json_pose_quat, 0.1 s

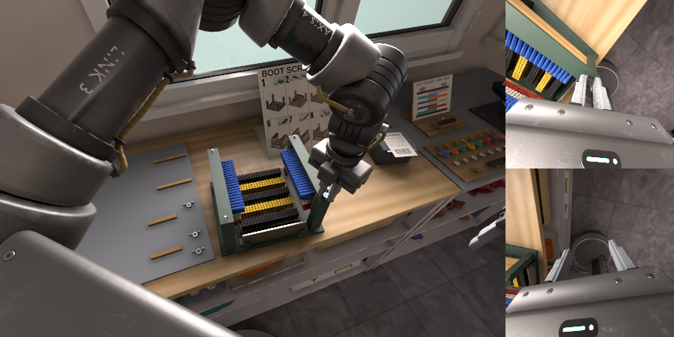R 422 -306 225, 0 0 -100, -44 -90 0, 68. L 480 -8 180, 0 0 -100, -45 -89 0, 14. Base. Camera 122 29 631, 61 25 -76, 38 -93 0
{"right": {"position": [0.422, -0.306, 0.225], "rotation": [0.000, 0.974, -0.225, 0.001], "gripper": 0.068}, "left": {"position": [0.480, -0.008, 0.180], "rotation": [0.000, -0.973, 0.230, 0.001], "gripper": 0.014}, "base": [0.000, 0.000, 0.000]}

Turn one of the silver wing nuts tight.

{"left": {"position": [0.480, -0.008, 0.181], "rotation": [0.000, -0.897, 0.443, 0.002], "gripper": 0.010}}
